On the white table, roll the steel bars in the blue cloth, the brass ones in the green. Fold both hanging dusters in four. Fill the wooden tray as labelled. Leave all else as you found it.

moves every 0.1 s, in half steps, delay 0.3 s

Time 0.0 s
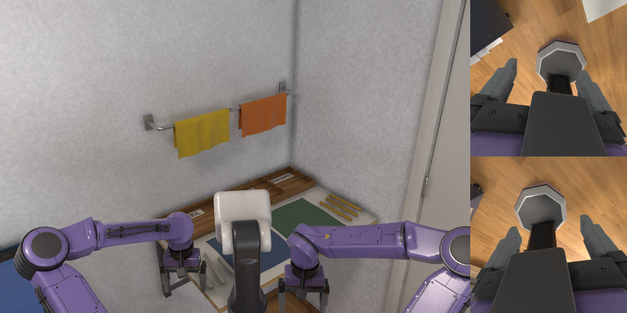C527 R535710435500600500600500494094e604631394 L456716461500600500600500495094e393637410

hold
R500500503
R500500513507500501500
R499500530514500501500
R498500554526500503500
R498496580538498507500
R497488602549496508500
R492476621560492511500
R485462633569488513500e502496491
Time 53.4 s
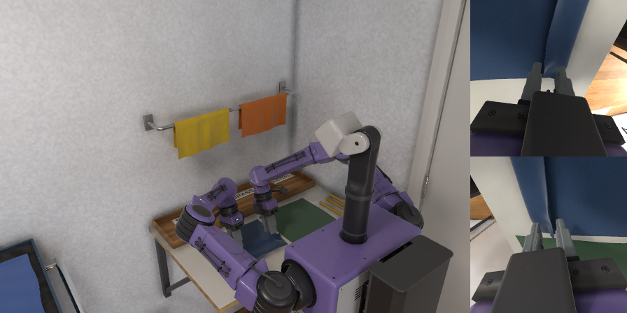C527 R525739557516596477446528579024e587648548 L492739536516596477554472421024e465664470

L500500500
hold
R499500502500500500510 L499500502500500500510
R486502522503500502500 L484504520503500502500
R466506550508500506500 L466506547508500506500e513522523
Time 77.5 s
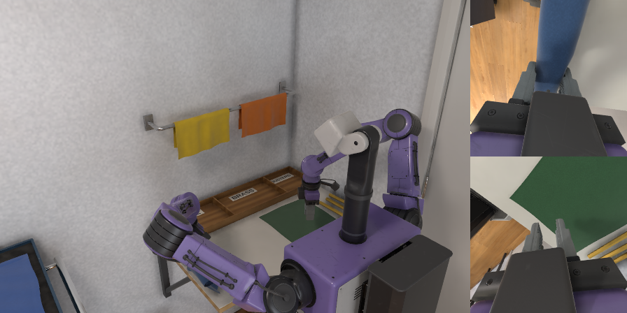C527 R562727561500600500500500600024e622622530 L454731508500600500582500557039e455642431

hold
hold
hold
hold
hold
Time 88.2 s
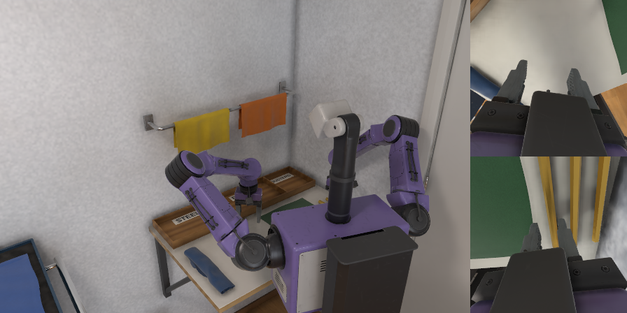C527 R597744602500600500579500561028e627634546 L504727558499600501598501482065e458638496

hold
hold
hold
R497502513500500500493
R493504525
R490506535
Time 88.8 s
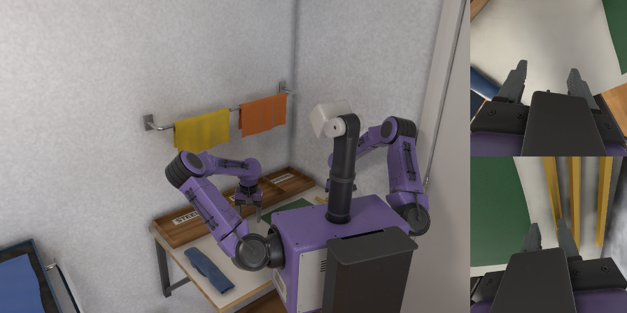C527 R597745602500600500580500560028e626635546 L504727558500600501598501482065e458638496

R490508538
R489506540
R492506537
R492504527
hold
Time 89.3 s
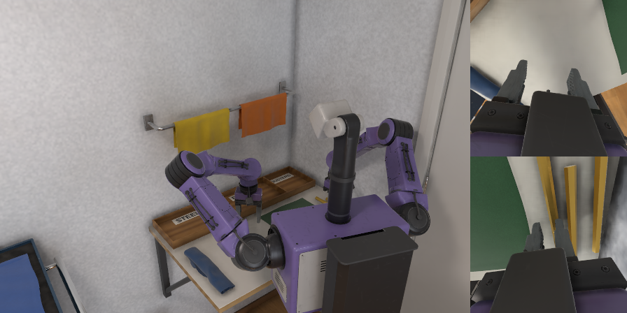C527 R596747609500600500580500560021e625639550 L504727558499600501598501482065e458638496

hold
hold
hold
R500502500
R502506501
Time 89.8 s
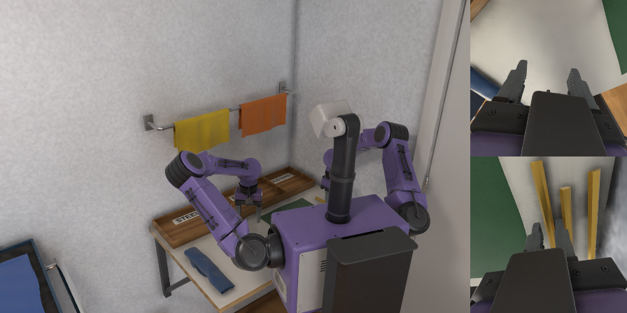C527 R595747612500600500580500560021e624641552 L504727558500600501598501482065e458638496

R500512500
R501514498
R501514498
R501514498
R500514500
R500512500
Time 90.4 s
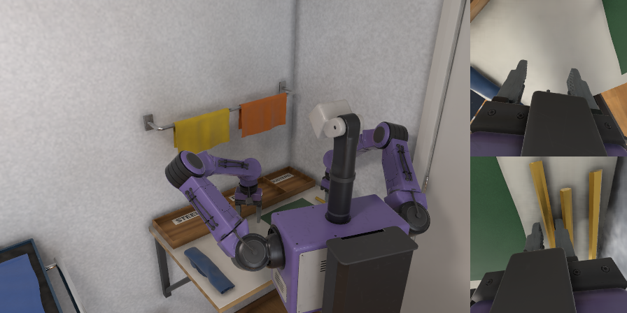C527 R595749612500600500580500560021e623642552 L504727558500600501598501482065e458638496

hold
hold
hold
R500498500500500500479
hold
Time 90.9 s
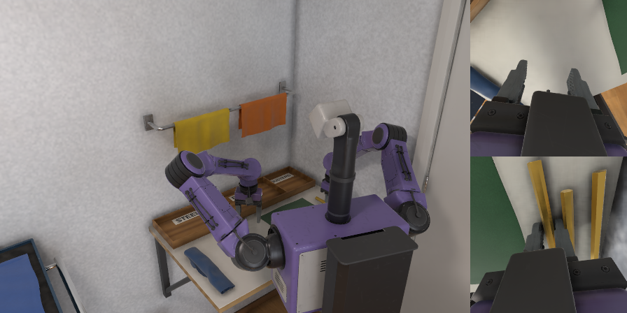C527 R595751612500600500580500560021e623643553 L504727558500600501598501482065e458638496

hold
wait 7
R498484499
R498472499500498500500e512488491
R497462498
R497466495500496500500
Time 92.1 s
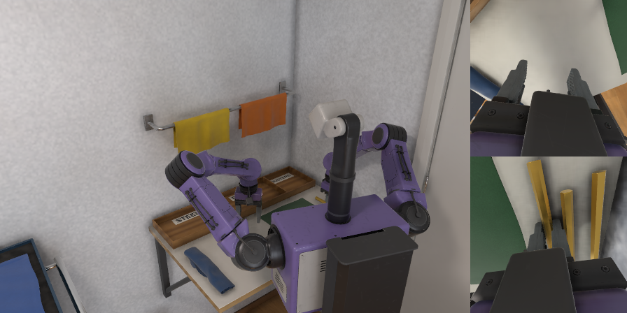C527 R595751612500600500580500560014e623643553 L504727558499600501598501482065e458638496

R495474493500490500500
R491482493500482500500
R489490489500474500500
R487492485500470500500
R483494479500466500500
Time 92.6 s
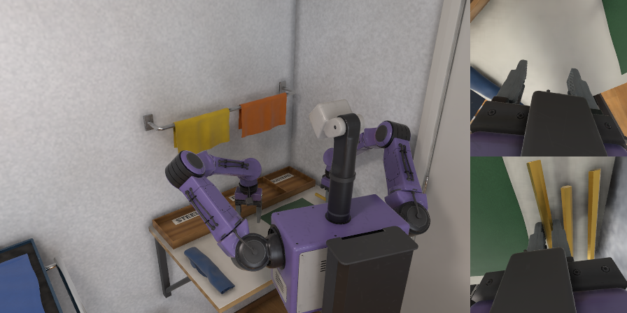C527 R594745611500600500578500563014e625640551 L504727558499600501598501482065e458637496

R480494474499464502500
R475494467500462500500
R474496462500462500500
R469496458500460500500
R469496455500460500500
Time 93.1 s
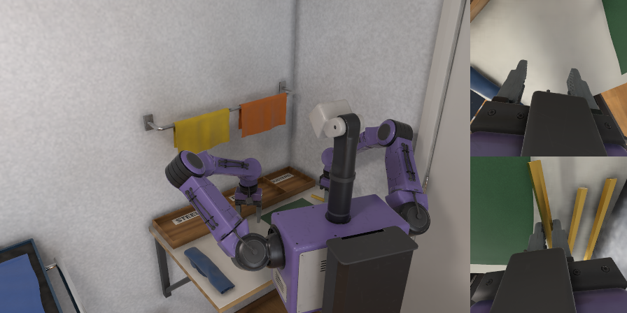C527 R591744607500600500559500581014e626639550 L504727558500600500598501482065e458637496

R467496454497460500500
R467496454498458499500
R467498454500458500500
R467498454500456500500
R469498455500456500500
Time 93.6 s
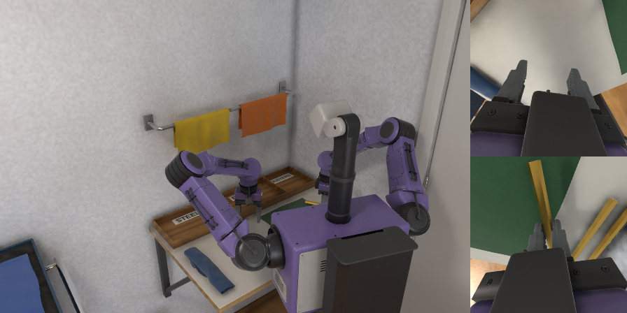C527 R585744599500600500537500593014e626636548 L504727558499600500598501482065e458637496

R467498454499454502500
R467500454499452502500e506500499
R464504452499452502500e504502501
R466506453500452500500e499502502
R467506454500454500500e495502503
